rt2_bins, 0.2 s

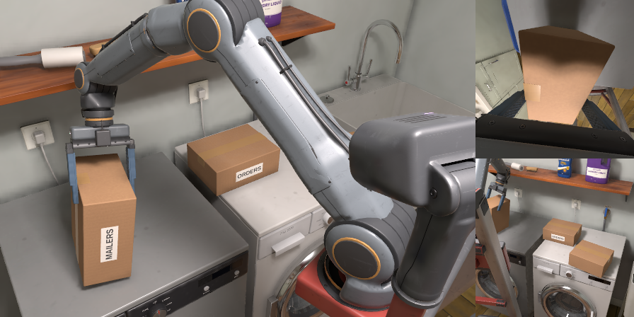R 596 130 1100, -30 30 -90, -41 -90 -17, 119. Camera -147 538 1774, 52 -63 -58, -76 -65 3

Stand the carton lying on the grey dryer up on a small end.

0 134 155 125 109 136 144 30
